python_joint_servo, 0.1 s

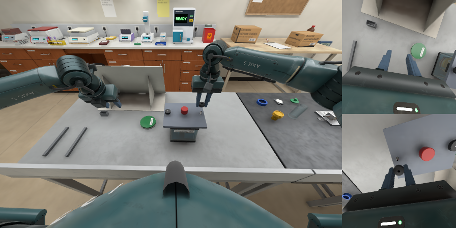R joints 94 30 -90 88 -86 92 -122, 502 -122 169, -1 1 -100, 1 100 1, 25. L joints 87 63 -82 122 -111 84 63, 470 260 179, 43 4 -90, 8 -100 0, 40. Torso joints 468. Base. Camera 110 3 498, 70 2 -71, 3 -100 0
right.servo_j([1.647, 0.525, -1.573, 1.537, -1.497, 1.606, -2.122])
right.gripper.move(0.025)
left.servo_j([1.515, 1.105, -1.425, 2.124, -1.942, 1.460, 1.108])
left.gripper.move(0.040)
torso.move(0.468)
base.move(0.000, 0.000, 0.000)

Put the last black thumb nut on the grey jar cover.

right.servo_j([1.643, 0.542, -1.574, 1.578, -1.500, 1.601, -2.098])
right.gripper.move(0.019)
